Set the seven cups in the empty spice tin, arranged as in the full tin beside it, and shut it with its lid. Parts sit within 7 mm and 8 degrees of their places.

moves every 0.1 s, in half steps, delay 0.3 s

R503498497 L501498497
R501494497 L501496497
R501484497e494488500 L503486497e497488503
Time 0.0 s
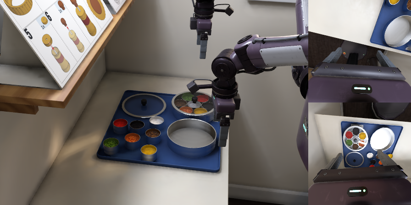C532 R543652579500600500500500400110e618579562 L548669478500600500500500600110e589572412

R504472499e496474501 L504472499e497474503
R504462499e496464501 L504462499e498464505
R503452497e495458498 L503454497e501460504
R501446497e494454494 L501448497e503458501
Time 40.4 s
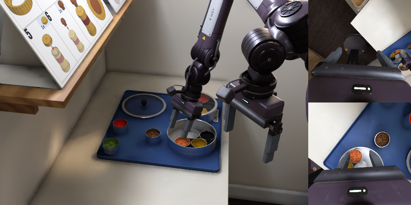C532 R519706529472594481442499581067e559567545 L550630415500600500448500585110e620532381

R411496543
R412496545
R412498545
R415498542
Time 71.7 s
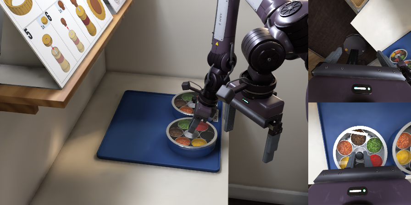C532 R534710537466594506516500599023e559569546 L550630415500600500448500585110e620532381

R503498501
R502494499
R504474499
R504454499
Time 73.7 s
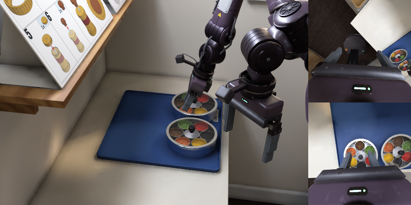C532 R528685538466594506516500599050e569546533 L550630415500600500448500585110e620532381

hold
hold
hold
hold
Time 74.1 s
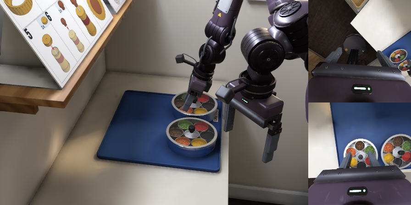C532 R528685538466594506516500599050e569546533 L550630415500600500448500585110e620532381

done
